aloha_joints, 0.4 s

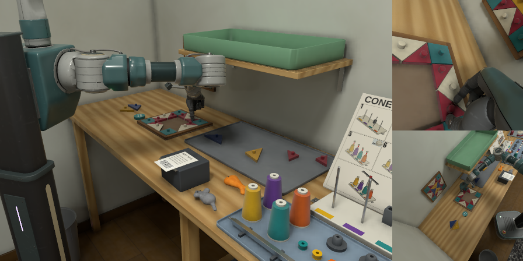R joints 85 61 -103 93 66 -38 31, 617 -283 34, 1 -1 -100, 97 23 0, 12, tips 15 28 124, 15 66 126, 7 43 70, -10 40 62, -21 40 57. Torso joints 656. Base. Camera -732 -727 558, 88 28 -39, 29 -96 -3
[1.478, 1.069, -1.804, 1.615, 1.154, -0.664, 0.538, 0.12, 0.015, 0.028, 0.124, 0.015, 0.066, 0.126, 0.007, 0.043, 0.070, -0.010, 0.040, 0.062, -0.021, 0.040, 0.057, 0.656, 0.000, 0.000, 0.000]

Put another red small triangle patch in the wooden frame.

[1.527, 1.114, -1.819, 1.655, 1.164, -0.697, 0.556, 0.12, 0.015, 0.028, 0.124, 0.015, 0.066, 0.126, 0.007, 0.043, 0.074, -0.010, 0.040, 0.065, -0.021, 0.040, 0.059, 0.658, 0.000, 0.000, 0.000]
